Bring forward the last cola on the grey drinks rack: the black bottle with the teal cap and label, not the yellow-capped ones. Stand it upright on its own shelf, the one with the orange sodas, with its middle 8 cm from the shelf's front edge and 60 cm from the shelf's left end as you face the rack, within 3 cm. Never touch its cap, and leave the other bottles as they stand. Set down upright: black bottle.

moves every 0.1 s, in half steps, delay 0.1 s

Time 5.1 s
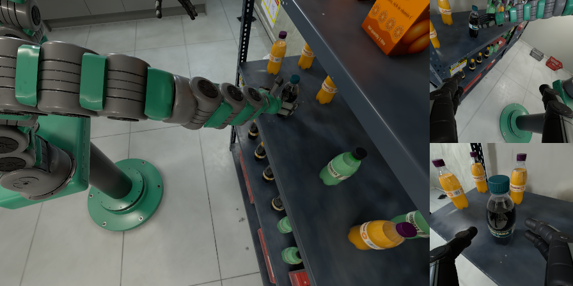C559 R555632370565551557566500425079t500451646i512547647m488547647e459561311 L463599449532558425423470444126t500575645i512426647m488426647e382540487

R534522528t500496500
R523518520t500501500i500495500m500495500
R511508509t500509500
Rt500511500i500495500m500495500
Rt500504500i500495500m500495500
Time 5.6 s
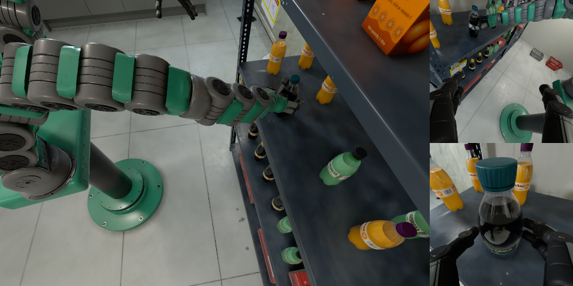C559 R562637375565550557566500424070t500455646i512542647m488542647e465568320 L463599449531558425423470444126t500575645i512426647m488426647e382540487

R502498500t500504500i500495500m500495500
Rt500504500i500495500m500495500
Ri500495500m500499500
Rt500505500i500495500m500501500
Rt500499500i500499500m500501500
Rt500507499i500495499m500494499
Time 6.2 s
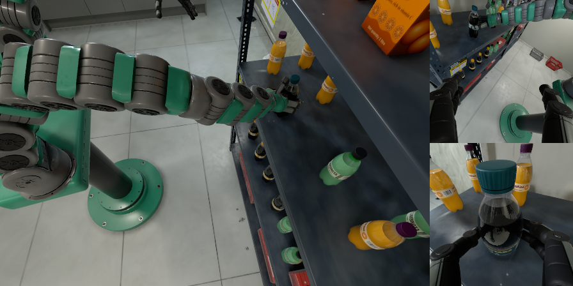C559 R562637376566550556565500424059t500462646i512536647m488539647e465568320 L463599449531558425423469444126t500575645i512426647m488426647e382540487

Rt500514497i500490498m500488498
Rt500519496i500486497m500485498
hold
Rt500518496i500485497m500485498
Rt500518496
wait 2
R500486500
R500474500
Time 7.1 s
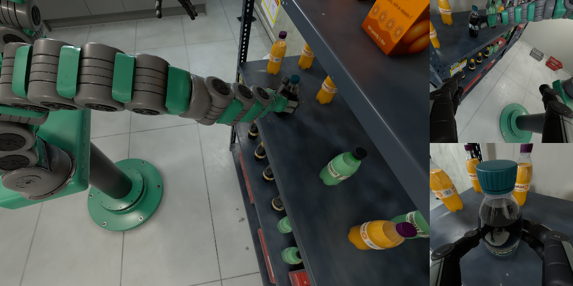C559 R562637376566550556565500424054t500464645i512534646m488536646e465568320 L463599449531558425423470444126t500575645i512426647m488426647e382540487

R500470500
R498474500
hold
hold
hold
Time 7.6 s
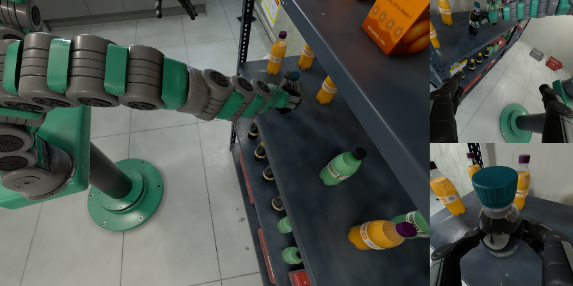C559 R562631375566550556565500424053t500464645i512533646m488536647e464563320 L463599449531558425423469444126t500575645i512426647m488426647e382540487

hold
R501496478500502500500
R503494454500506500500
R505492426500510500500
R506494412500512500500
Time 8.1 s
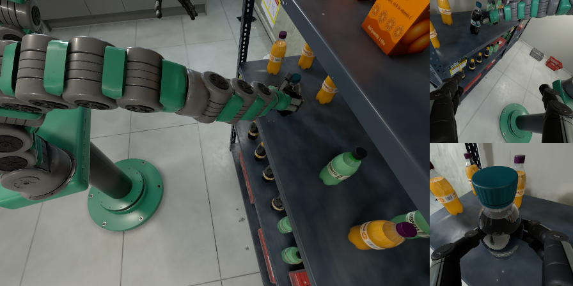C559 R562631371567550555564500423053t500464645i512533646m488536647e464563317 L463599449531558425423469444126t500575645i512426647m488426647e382541487

R506496404500514500500
R506496406500516500500
R504496404500518500500
R504496404500518502500
R506498402500518500500
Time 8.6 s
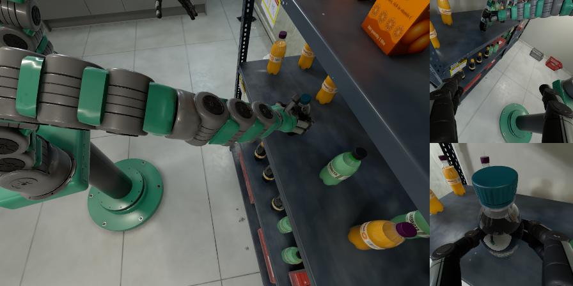C559 R564630347574550546553500415053t500464645i512533646m488536647e460562303 L463599449531558425423469444126t500575645i512426647m488426647e382541487

R508500404500518500500e491496457
R508504404500516500500e495498458
R506508406500512500500
R505510418500508500500
R504512432
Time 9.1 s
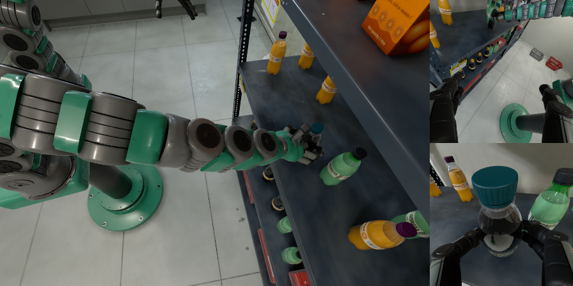C559 R566631322579550535540500409053t500464645i512533646m488536647e458562291 L463599449532558425423469444126t500575645i512426647m488426647e382541487

R503516452
R502520468
R501520486
R498518496
R498510500
